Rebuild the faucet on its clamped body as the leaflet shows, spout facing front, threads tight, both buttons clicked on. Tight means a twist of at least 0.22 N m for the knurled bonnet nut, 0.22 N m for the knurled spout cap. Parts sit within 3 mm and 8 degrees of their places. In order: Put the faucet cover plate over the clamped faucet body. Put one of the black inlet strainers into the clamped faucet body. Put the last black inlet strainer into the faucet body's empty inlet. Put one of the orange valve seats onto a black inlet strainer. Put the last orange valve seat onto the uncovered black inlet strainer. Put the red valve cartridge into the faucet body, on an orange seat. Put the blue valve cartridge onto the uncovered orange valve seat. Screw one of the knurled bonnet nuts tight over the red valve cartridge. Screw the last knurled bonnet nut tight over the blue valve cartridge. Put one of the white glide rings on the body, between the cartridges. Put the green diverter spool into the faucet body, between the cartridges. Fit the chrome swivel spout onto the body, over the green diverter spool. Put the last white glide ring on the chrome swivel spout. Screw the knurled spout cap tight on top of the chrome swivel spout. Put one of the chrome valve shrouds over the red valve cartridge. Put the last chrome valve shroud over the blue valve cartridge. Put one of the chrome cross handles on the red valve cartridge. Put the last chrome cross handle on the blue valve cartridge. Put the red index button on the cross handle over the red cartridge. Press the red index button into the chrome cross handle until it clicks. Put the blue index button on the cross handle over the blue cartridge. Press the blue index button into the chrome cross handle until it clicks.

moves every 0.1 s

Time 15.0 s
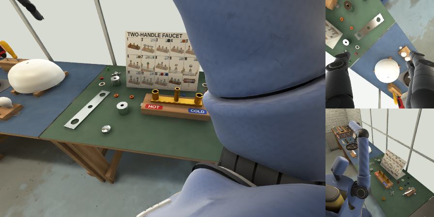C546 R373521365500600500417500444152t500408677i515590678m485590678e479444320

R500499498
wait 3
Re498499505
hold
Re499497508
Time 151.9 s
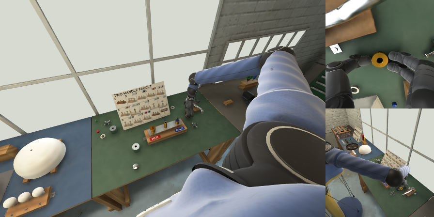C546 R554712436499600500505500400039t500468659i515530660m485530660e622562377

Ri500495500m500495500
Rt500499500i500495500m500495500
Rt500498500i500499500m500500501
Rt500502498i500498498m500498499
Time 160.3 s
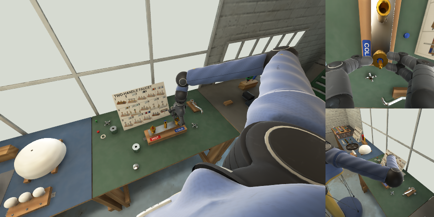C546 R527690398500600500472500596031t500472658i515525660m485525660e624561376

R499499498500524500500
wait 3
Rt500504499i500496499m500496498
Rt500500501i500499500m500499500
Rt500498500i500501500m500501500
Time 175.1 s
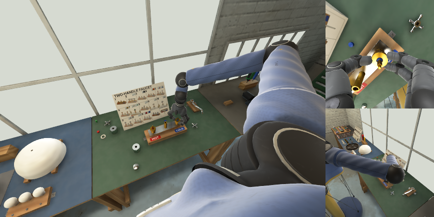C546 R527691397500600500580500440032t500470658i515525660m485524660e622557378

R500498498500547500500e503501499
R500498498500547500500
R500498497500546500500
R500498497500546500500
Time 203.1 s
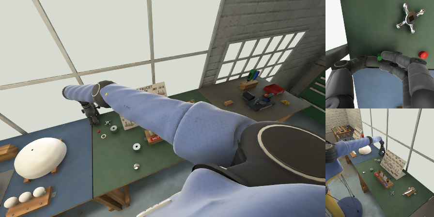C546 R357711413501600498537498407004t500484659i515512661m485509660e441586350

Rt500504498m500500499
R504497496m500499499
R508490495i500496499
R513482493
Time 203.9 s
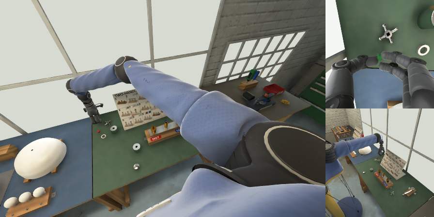C546 R368701407500600499537499407003t500485658i515512661m485509659e461570373

R538482479
R544481477
R549480474
R553479473
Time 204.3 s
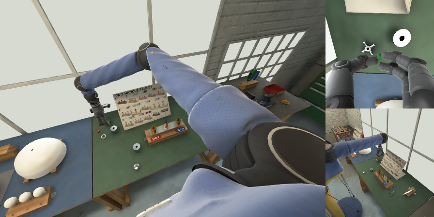C546 R388693397500600499537500407003t500485658i515512661m485509659e485562388

R553480472
R553480472
R553480473
R554481474e547486513
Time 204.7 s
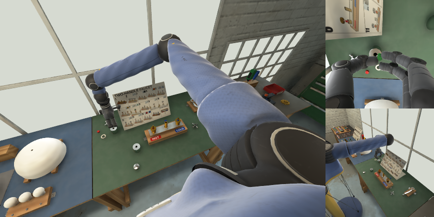C546 R411684386500600499537499407003t500485658i515512661m485509659e508556397

R555482476e548485511
R557483479e550488509
R558484484e552490507
R560487487499499499500e556493505
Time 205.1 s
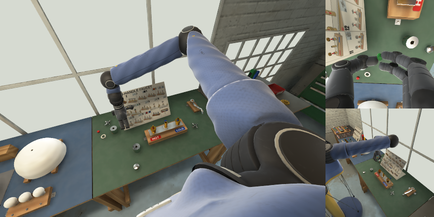C546 R436677378500600499537499407003t500485658i515512661m485509659e530549401

R561489491e557496502
R562491497e561494500
R562494502
R561496506
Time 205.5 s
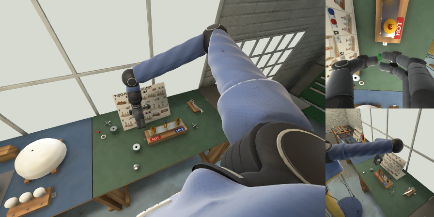C546 R463675378500600499538499407003t500485658i515512661m485509659e557547401

R560498510
R559498512e564499487
R556500512e560500484
R550501510e552502484
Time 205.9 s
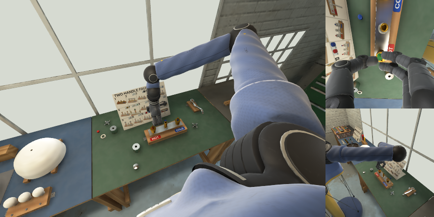C546 R488673384500600498538499407003t500485658i515512661m485509659e584545396

R541503509
R530505507
R518510502
R507507501
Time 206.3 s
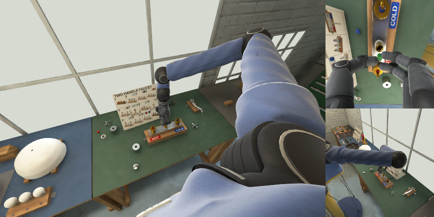C546 R499677386500600498538498407003t500485658i515512661m485509659e598549391

hold
hold
hold
hold
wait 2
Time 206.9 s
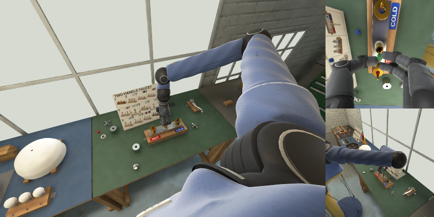C546 R500678387501600498538498407003t500485658i515512661m485509659e598549391

hold
hold
R503502500
R507504501
R507504501
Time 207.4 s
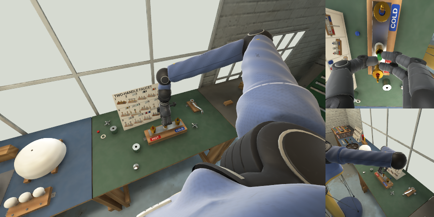C546 R502680387501600498538498407003t500485658i515512661m485509659e600550390

R505503500
R502503499t500502499i500495497
R500503499
R499504499
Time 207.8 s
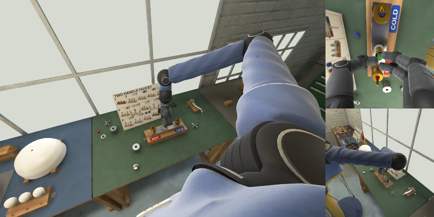C546 R503682388501600498538498407003t500485658i515512660m485509659e600551390

R500504499
R500502499
R500500498
hold
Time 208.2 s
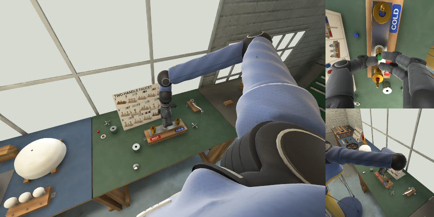C546 R503683388501600498538498407003t500485658i515512660m485509659e600552390

hold
Rt500502500i500496498
Rt500501500i500499499
Rt500499500i500501500m500501500
Rt500498500i500502500m500503500
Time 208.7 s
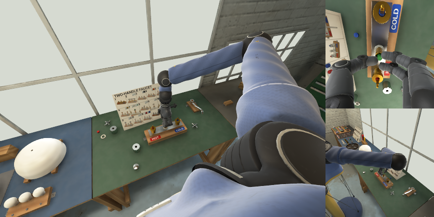C546 R503683388501600498538498407004t500484659i515513661m485509659e600552390

Rt500496500i500503500m500504500
Rt500495500i500504500m500505500
Rt500494500i500507500m500509501
hold
